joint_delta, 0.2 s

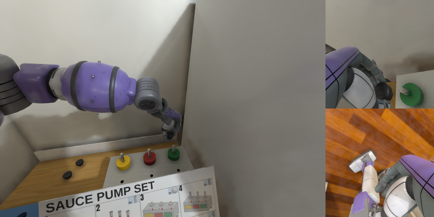R joints -15 23 -25 52 -31 23 -129, -29 -214 472, 75 43 -51, -60 12 -79, 30, tips 15 25 124, 21 69 125, 4 69 126, -12 70 122. L joints 142 38 -110 111 76 -53 40, 533 58 1039, 8 11 -99, -79 61 1, 28, tips 15 -24 124, 24 -67 126, 6 -67 125, -10 -43 55. Torso joints 419. Base. Camera 181 18 1331, 88 17 -45, 20 -98 0

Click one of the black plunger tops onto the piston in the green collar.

R500500500500500500500501t500500500i500500500r500500500 L499473512487503491514486t502477493i499512496m500511496r500500500
